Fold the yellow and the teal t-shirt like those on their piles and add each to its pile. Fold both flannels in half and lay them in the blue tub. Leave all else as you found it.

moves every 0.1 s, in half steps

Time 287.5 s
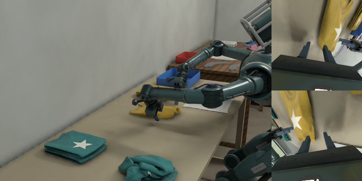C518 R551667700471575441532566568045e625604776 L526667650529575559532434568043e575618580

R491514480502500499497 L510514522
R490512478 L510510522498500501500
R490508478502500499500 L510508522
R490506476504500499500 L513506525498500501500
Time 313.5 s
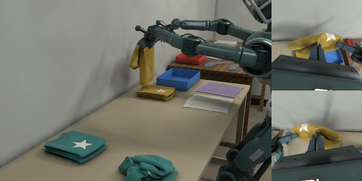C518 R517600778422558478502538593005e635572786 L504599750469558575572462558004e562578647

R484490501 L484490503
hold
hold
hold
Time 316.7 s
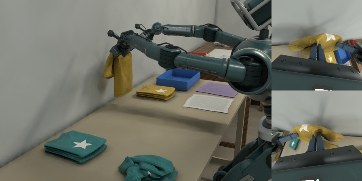C518 R483598715420556479500536593005e601573722 L469598687468556576573464558004e530578585

B501522500
B500519499
B500515500
B500511500
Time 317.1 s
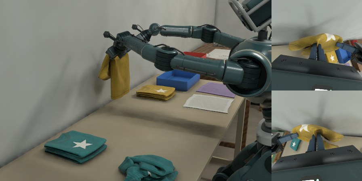C518 R479598708420556479501536593005e598573714 L465598680468556576573464558004e526578577

B501507500
hold
hold
hold
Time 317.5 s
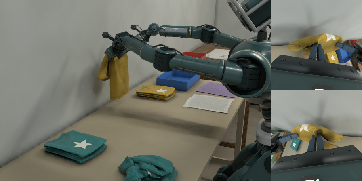C518 R478598707420556479501536593005e597573713 L464598678468556576573464558004e525578576

hold
hold
hold
hold
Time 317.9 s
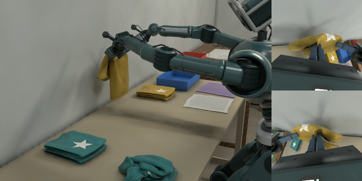C518 R478598707420556479501536593005e597573713 L464598678468556576573464558004e525578576

hold
hold
hold
hold
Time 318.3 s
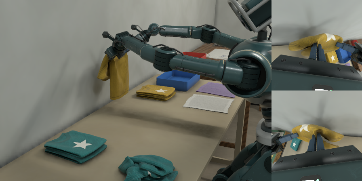C518 R478598707420556479501536593005e597573713 L464598678468556576573464558004e525578576

hold
hold
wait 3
R496514499 L496516499501500502500
R492530496501500502500 L493532498
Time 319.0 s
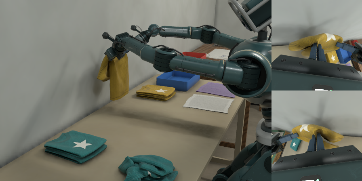C518 R478600706420556479501536593005e596574713 L464600678468556576573464558004e525579576

R490540495503500503500 L490540495501498502500
R492542494 L492540494501498504500
R493544492503500501500 L493544492501498504500
R494544489 L494546489499498504500
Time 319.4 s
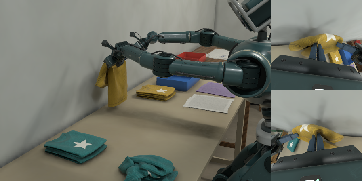C518 R476610705419555480500535594005e595578712 L462610677465555576573465559004e524584574

R507546483499500498500 L504546482497500499500
R519546475497500492500 L519544475495500491500
R533544472494500487500 L534544469494500487500e493498460
R545542470493500486500 L545542470493500486500
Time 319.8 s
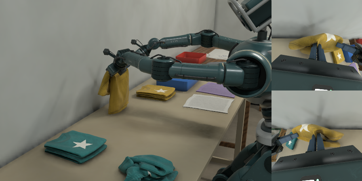C518 R480619699423559478503537593005e597579714 L467619671468560574571463560004e523586567

R552540474494500483500 L551538470491500486500
R556538472493500481500 L556536472490500484500
R558536472493502481500 L558534472490500482500
R562536472493502481500 L559536469488500483500
